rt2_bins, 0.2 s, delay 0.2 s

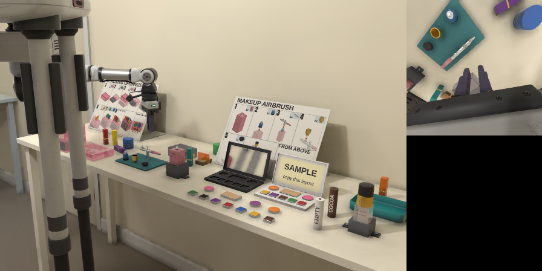R 565 -367 928, -2 -1 -100, 95 30 -2, 18. Base. Camera -1147 -452 1364, 96 -8 -27, -8 -100 1

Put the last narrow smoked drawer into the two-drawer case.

0 120 92 125 129 127 148 207 128 128 128
